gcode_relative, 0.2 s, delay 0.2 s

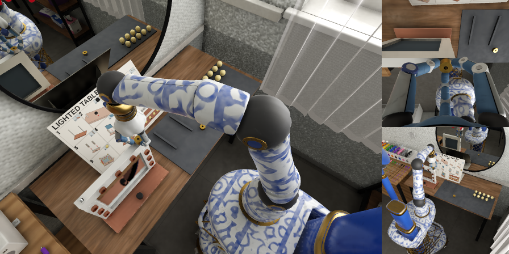R 499 124 286, 0 0 -100, -50 -86 0, 26, tips 0 -21 146, 19 11 146, -18 10 146. Base. Camera 171 277 905, 30 -41 -86, -80 -60 0

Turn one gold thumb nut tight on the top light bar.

G91 G1 X-0.1 Y-0.3 Z0.0 A0.0 B0.0 C25.7 S39.3
